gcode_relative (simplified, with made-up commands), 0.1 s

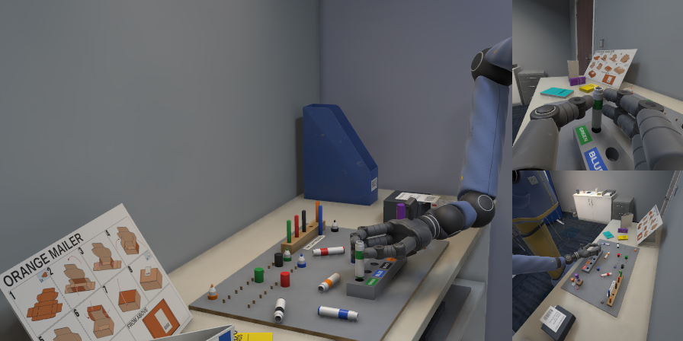R 612 -209 105, 71 70 -5, 70 -71 -1, 13, tips 0 -17 175, 15 18 177, -15 18 177. Base. Camera 586 1161 603, 18 -96 -23, -98 -18 -3

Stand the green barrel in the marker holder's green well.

G91 G1 X0.0 Y0.0 Z-2.3 A0.0 B0.0 C0.0 S0.0
